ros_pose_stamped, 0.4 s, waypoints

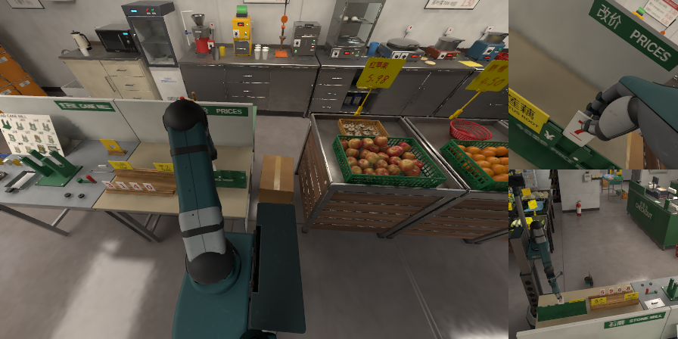R 251 -557 980, 21 -5 -98, 4 -100 6, 0, tips 15 40 124, 23 54 125, 6 53 125. Base. Head -86 50. Camera -55 96 1710, 4 -64 -77, -100 -7 0
pose: {position: {x: 0.2511, y: -0.5571, z: 0.9803}, orientation: {x: 0.994, y: 0.023, z: 0.105, w: 0.030}}
gripper: {position: 0.0000}
thumb: {thumb_x: 0.0152, thumb_y: 0.0395, thumb_z: 0.1238}
index: {index_x: 0.0232, index_y: 0.0538, index_z: 0.1248}
middle: {middle_x: 0.0062, middle_y: 0.0528, middle_z: 0.1251}
base: {forward: 0.0000, left: 0.0000, turn_left: 0.000}
head: {pan: -1.502, tilt: 0.874}

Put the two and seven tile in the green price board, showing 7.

pose: {position: {x: 0.2496, y: -0.5572, z: 0.9328}, orientation: {x: 0.994, y: 0.023, z: 0.104, w: 0.030}}
gripper: {position: 0.0004}
thumb: {thumb_x: 0.0155, thumb_y: 0.0544, thumb_z: 0.1179}
index: {index_x: 0.0221, index_y: 0.0471, index_z: 0.1217}
middle: {middle_x: 0.0052, middle_y: 0.0442, middle_z: 0.1208}
base: {forward: -0.0001, left: 0.0000, turn_left: -0.001}
